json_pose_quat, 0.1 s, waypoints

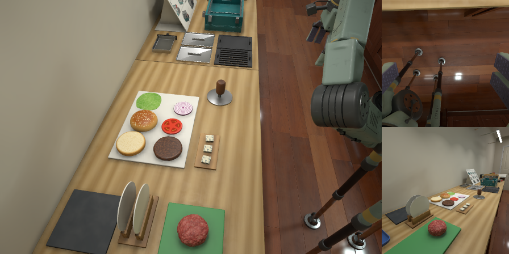R 476 -91 289, 11 1 -99, 24 -97 1, 120. Base. Camera 532 703 729, 29 -60 -75, -91 -42 -1
{"arm": {"position": [0.476, -0.091, 0.289], "rotation": [0.000, 0.991, 0.121, 0.054], "gripper": 0.120}, "base": [0.000, 0.000, 0.000]}

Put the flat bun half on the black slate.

{}
